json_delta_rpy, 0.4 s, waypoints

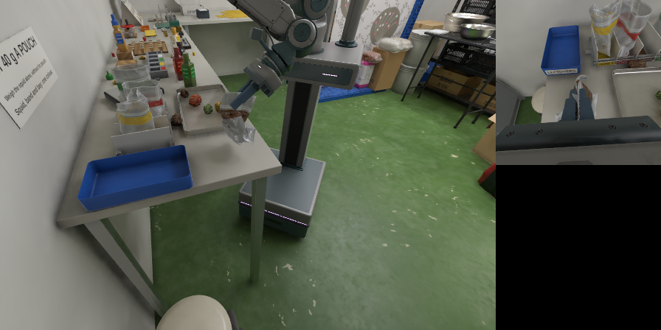R 536 -63 966, 55 -56 -62, -72 -69 -1, 3. Base. Camera 1029 191 1236, -69 -30 -66, -40 92 0

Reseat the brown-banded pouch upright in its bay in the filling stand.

{"arm": {"position": {"x": 21.0, "y": -18.0, "z": -5.9}, "rotation": {"roll": -8.3, "pitch": -8.1, "yaw": 2.5}, "grip": 0.00}}
